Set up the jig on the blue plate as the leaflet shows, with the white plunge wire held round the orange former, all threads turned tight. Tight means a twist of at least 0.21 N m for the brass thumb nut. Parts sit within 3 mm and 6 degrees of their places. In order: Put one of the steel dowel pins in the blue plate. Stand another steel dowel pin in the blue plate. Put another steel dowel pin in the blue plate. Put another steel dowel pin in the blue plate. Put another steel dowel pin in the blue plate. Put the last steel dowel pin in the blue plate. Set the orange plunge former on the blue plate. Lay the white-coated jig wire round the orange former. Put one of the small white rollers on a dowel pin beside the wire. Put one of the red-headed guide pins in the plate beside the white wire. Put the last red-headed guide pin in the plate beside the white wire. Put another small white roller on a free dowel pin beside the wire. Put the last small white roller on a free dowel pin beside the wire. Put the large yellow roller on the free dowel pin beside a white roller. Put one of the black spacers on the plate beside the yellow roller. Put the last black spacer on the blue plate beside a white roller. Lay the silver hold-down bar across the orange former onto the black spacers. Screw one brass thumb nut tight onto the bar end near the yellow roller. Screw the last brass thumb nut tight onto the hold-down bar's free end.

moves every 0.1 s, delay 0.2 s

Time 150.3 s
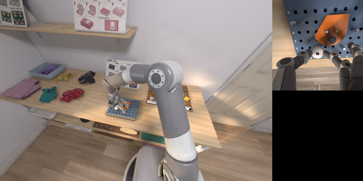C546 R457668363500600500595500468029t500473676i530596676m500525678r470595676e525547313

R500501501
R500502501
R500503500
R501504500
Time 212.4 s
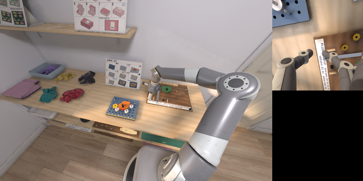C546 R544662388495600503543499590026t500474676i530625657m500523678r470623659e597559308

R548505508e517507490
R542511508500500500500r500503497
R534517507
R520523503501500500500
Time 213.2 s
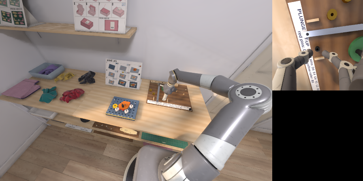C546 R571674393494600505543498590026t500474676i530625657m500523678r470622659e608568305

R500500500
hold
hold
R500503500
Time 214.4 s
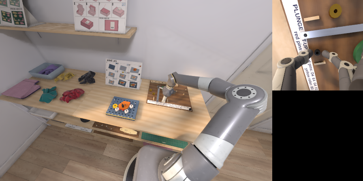C546 R571679393494600505543498590026t500474676i530625657m500523678r470622659e609571306

Rt500505500m500495500
Rm500495500
Rt500505500m500495500r500503497
Rt500505500m500495500
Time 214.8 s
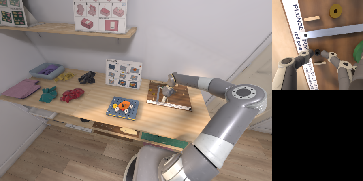C546 R571679393494600504543498590019t500477676i530625657m500519678r470621660e609571306

Rt500505500m500495500
Rt500501500m500499500
Rt500503499i500497502m500496498r500502498
Ri500493506r500499500
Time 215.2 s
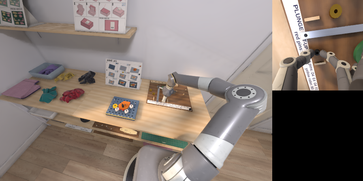C546 R571679393494600504543498590014t500479676i530625657m500516679r470621661e609571306

Rt500504498i500493506m500495498r500499501
R499500501t500504499i500493505r500499500
R494489500i500493505r500501499
R485478499500501500500i500494504
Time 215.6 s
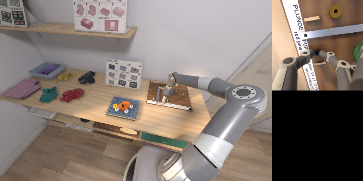C546 R570679393494600504543498590013t500480676i530615664m500515678r470617664e609570306

R470478498r500495503
R457485499e484491509
R449491499e482495514
R448493498i500499501r500498502e480495515
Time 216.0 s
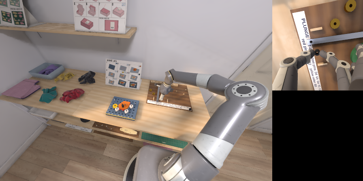C546 R555671392494600505544498590012t500480676i530611667m500515678r470612666e604565307

R447494497e478496516
R446494497e477497516
R446494498500501501500e475498517
R447494498e474499517
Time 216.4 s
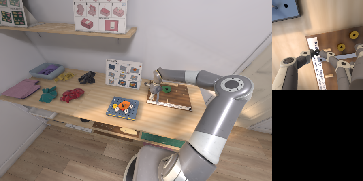C546 R534668391495600504544498590012t500480676i530611668m500515678r470611668e594564315

R448494498e473500517
R448494498e471501517
R447494498e470502516
R447494497500501500500e468503516
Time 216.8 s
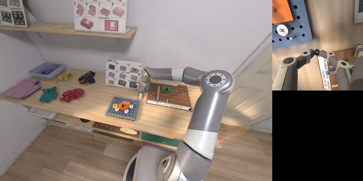C546 R508665391494600504544499590012t500480676i530611668m500515678r470611668e581563322

R447494497e467504515
R447494497e466504514
R447494498e464505513
R447494498e463507512
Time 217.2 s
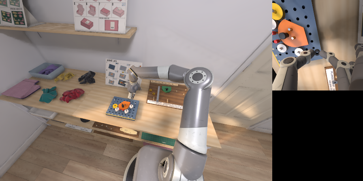C546 R487663389495600504545499589012t500480676i530611668m500515678r470611668e566565329

R447495498e461508510
R448495498501501501500e460507508
R450497497e461509507
R454501498e463512507
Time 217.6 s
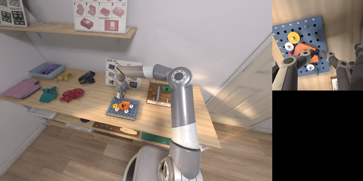C546 R464660389495600504546499589012t500480676i530611668m500515678r470611668e548568334

R467511499e473514507
R480518499e483513506
R492512500e493508504
R498503500500500500500
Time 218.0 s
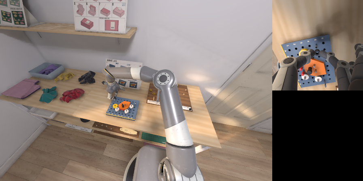C546 R448665388495600504546499589012t500480676i530611668m500515678r470611668e535574337

hold
hold
R501501500499500501500
R501502501497500502500
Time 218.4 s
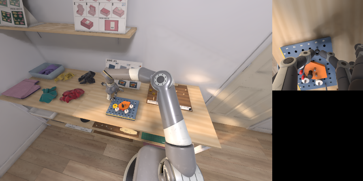C546 R448666388495600504546499589012t500480676i530610668m500515678r470611668e535575337

R501503501
R501505501
R500506500
R500508500
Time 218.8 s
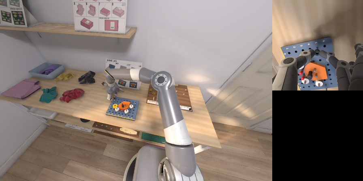C546 R448667388493600502546502589012t500480676i530610668m500515678r470611668e536576338

R500509500
R500509500
R500509500
R500509500
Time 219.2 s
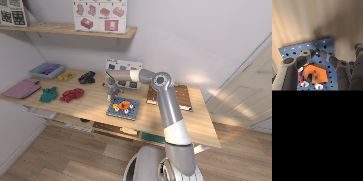C546 R448671388493600502546502589012t500480676i530610668m500515678r470611668e535578339

R501509500
R501509500
R500505500
hold
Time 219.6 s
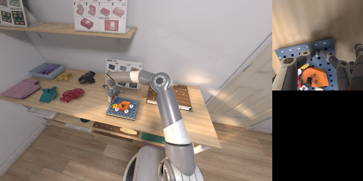C546 R448675388493600502546502589012t500480676i530610668m500515678r470611668e535580339

hold
Rm500497500
Rt500501500m500499500
Rt500499500m500501500
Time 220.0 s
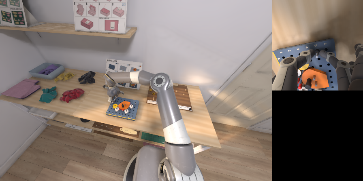C546 R448675388493600502546502589013t500480676i530610668m500516678r470611668e535580340

Rt500497500m500502499
Rt500496500m500503499
Rt500496500m500504500
Rt500498500i500506496m500504500r500506496
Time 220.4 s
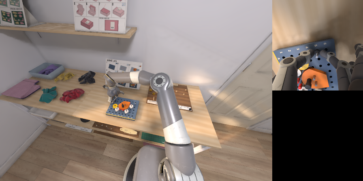C546 R448675388493600502546502589017t500477676i530610668m500518678r470611668e535580340

Ri500510493r500509493
Ri500510492r500510492
Ri500507494r500505496
R501498500i500504496r500508493
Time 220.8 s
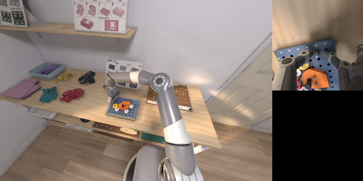C546 R448675388493600502546502589023t500475676i530620661m500521678r470617663e535580340

R502485500i500505496r500505496
R505473499t500499499m500502500r500503497e508488495
R519472497i500505496
R536480496t500499500i500504496r500502498
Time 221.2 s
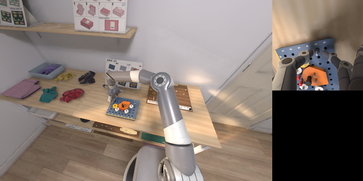C546 R449669388493600502546501589023t500475676i530621660m500522678r470623658e537577338

R547488495i500502498r500504497
R551495493e544485489
R553500493500500500500r500502498e545488488
R554501494e543488485
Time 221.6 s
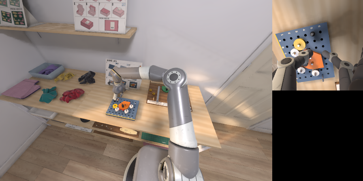C546 R468663386493600503546501589026t500474676i530624657m500523678r470624657e554568334

R555501493e541489483
R555501493e539490481
R555501493e537491479
R554501494500500499500e535491478
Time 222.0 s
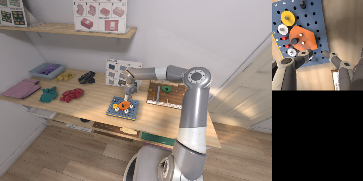C546 R492664383492600503546501589026t500474676i530624657m500523678r470625657e573563326

R554502494e533492477
R554502493e532494475
R555501493e531495474
R555501493e529495473
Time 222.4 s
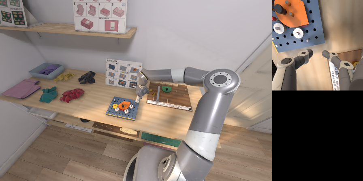C546 R516664380493600503546500589026t500474676i530624657m500523678r470625657e588559315

R554501494e526496473
R554501494500500499500e525498473
R554501494e523498473
R554502493e521499473
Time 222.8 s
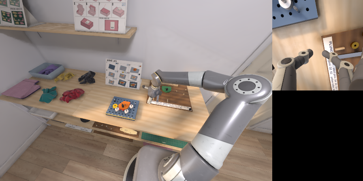C546 R543665377493600504546500589026t500474676i530624657m500523678r470625657e601558302

R554501493e520500473
R555501493e518501474
R555501494e516501475
R554501494500500499500e515502477
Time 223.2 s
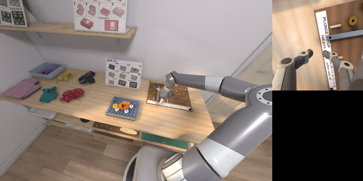C546 R565665374493600504546500589026t500474676i530624657m500523678r470625657e610558290

R554501493e514503478
R554502493e513504479
R554502494e512505481
R555501494e511506482
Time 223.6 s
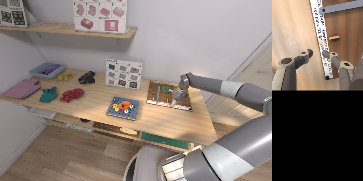C546 R592666371494600504546499589026t500474676i530624657m500523678r470625657e617560280

R555501493501500499500e510507484
R553502493e510507486
R550504494e510509490
R545509495e509511494
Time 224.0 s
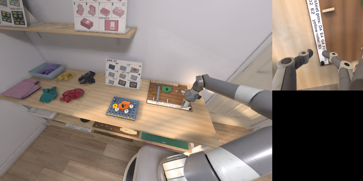C546 R616667368494600505546498589026t500474676i530624657m500523678r470625657e622563272

R533517496e509513498
R518521498e508513502
R507514500
R502504500
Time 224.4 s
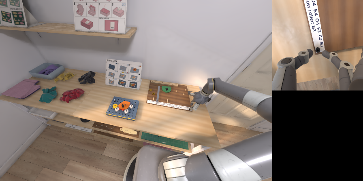C546 R628673366494600505546499589026t500474676i530624657m500523678r470625657e626569271

hold
hold
R499504500
R498508500
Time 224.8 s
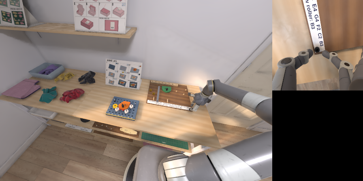C546 R629674366494600505546498589026t500474676i530624657m500523678r470625657e626569271

R499511500
R500511500
R500508500
R500504500
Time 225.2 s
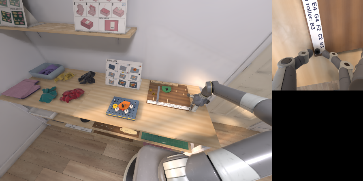C546 R628679366494600505546498589026t500474676i530624657m500523678r470625657e627571272

hold
hold
Rt500506500m500496501
hold
Rt500506500m500495500
